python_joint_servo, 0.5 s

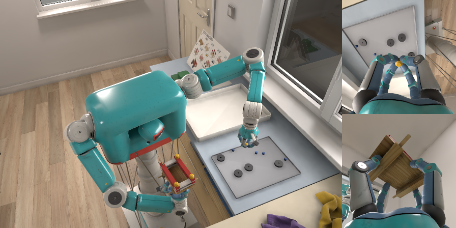R joints 43 1 -65 58 39 104 118, 384 0 303, -1 0 100, 100 0 1, 93, tips 0 -53 123, 39 0 123, 0 53 123, -41 0 124. L joints 88 97 -88 127 -80 77 -21, 351 384 241, 1 1 -100, 38 -92 0, 10, tips 0 11 122, 12 0 122, 0 -12 122, -11 0 122. Torso joints 472. Base. Camera 919 -254 1203, -66 31 -68, 48 88 -6
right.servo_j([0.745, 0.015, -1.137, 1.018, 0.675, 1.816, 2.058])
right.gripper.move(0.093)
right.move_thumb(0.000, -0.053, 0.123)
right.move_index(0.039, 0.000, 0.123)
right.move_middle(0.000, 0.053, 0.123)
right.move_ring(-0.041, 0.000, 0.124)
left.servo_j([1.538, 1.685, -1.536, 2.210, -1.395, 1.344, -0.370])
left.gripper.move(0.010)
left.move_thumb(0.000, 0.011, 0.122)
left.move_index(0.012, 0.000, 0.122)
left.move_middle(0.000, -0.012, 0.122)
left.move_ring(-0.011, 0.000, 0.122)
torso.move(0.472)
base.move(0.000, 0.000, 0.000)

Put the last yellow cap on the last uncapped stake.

right.servo_j([0.745, 0.014, -1.137, 1.014, 0.674, 1.819, 2.059])
right.gripper.move(0.078)
right.move_thumb(0.000, -0.014, 0.115)
right.move_index(-0.010, 0.006, 0.092)
right.move_middle(-0.001, -0.002, 0.102)
right.move_ring(0.009, 0.006, 0.094)
left.servo_j([1.753, 1.368, -1.397, 2.138, -1.210, 1.526, -0.381])
left.gripper.move(0.000)
left.move_thumb(0.000, 0.001, 0.116)
left.move_index(-0.005, 0.000, 0.112)
left.move_middle(0.000, 0.004, 0.113)
left.move_ring(0.006, 0.000, 0.112)
torso.move(0.473)
